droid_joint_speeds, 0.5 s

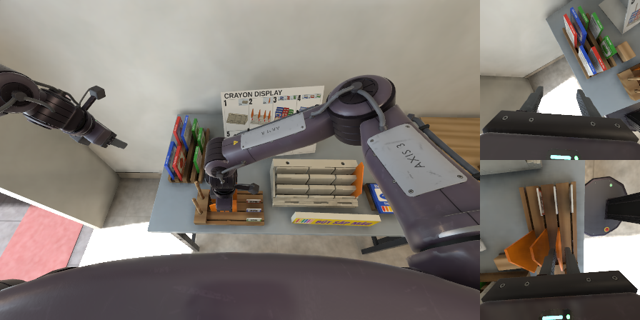R joints 85 -1 -120 90 -59 -5 -88, 368 49 108, 0 0 -100, -100 1 0, 18. L joints 99 80 -103 107 -65 -10 80, 511 398 291, 38 1 -93, -53 -82 -22, 66. Torso joints 873. Base. Head 0 57. Camera 126 4 770, 54 0 -84, 0 -100 0

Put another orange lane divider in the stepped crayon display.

[0.00, 0.00, 0.00, 0.00, 0.00, 0.00, 0.00, 1.00, 0.00, 0.00, 0.00, 0.00, 0.00, 0.00, 0.00, 0.40, 0.000, 0.000, 0.000, 0.000, 0.00, 0.00]
